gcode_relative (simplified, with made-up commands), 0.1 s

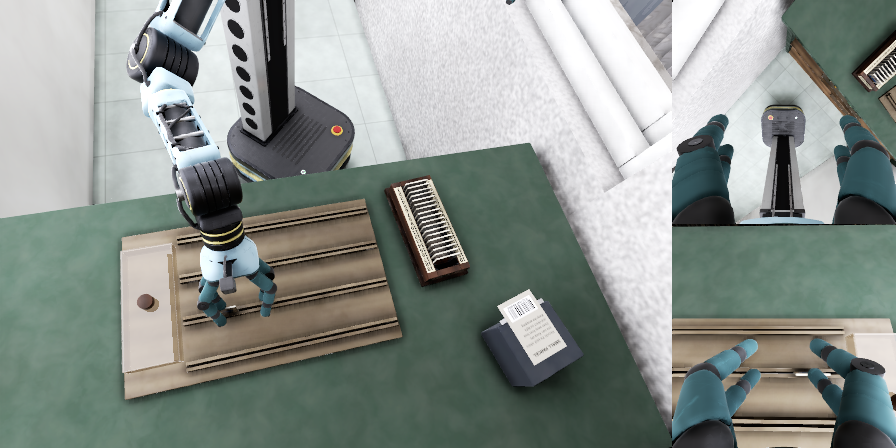R 411 -715 108, 42 -40 -82, -69 -72 -1, 54, tips 19 -35 131, 19 35 131, -19 35 131, -19 -35 131. L 494 -4 336, 0 0 -100, 0 -100 0, 112, tips 19 66 131, 19 -66 131, -19 -66 131, -19 66 131. Base. Camera 556 -771 759, -14 38 -92, 84 54 10

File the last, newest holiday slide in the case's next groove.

T1 G91 G1 X-5.5 Y-6.2 Z-4.6 A0.1 B0.3 C0.0 S54.0
